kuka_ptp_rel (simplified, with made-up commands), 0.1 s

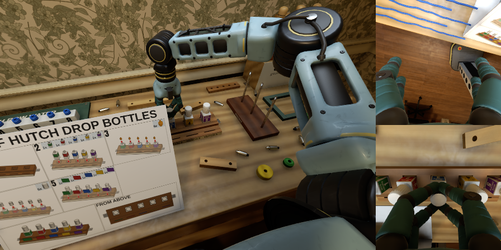R joints 113 38 -120 86 110 -77 145, 534 -207 109, 0 0 -100, -24 -97 0, 0, tips 19 -4 131, 19 6 131, -19 5 131, -19 -5 131. L joints 32 115 -13 119 -62 97 -69, 329 404 241, 0 0 -100, 0 -100 0, 112, tips 19 66 131, 19 -66 131, -19 -66 131, -19 66 131. Torso joints 680. Base. Head -30 48. Camera 121 -39 519, 58 -34 -74, -51 -86 0

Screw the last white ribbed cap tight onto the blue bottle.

R: PTP_REL {A1 -0.18, A2 0.12, A3 0.31, A4 0.07, A5 -0.24, A6 -0.19, A7 -0.42}
R: SET_thumb({thumb_x -0.4, thumb_y -8.4, thumb_z 3.4})
R: SET_index({index_x 0.0, index_y 10.0, index_z 5.0})
R: SET_middle({middle_x 0.0, middle_y 10.4, middle_z 5.4})
R: SET_ring({ring_x 0.0, ring_y -9.8, ring_z 5.0})
